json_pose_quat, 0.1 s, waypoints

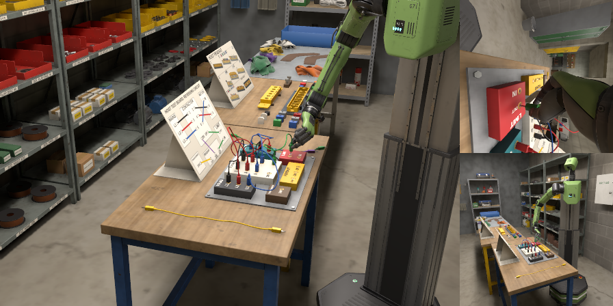R 137 -406 881, 65 -35 -68, 46 89 -1, 1, tips 17 36 124, 16 59 125, 7 45 62, -11 43 56. Base. Camera 1621 854 1676, -62 -68 -40, -74 67 1
{"arm": {"position": [0.137, -0.406, 0.881], "rotation": [0.388, 0.216, 0.890, -0.100], "gripper": 0.001, "thumb": [0.017, 0.036, 0.124], "index": [0.016, 0.059, 0.125], "middle": [0.007, 0.045, 0.062], "ring": [-0.011, 0.043, 0.056]}, "base": [0.000, 0.000, 0.000]}

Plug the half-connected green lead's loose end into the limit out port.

{"arm": {"position": [0.138, -0.406, 0.878], "rotation": [0.389, 0.213, 0.891, -0.100], "gripper": 0.000, "thumb": [0.018, 0.047, 0.121], "index": [0.017, 0.048, 0.122]}, "base": [0.000, 0.000, -0.001]}
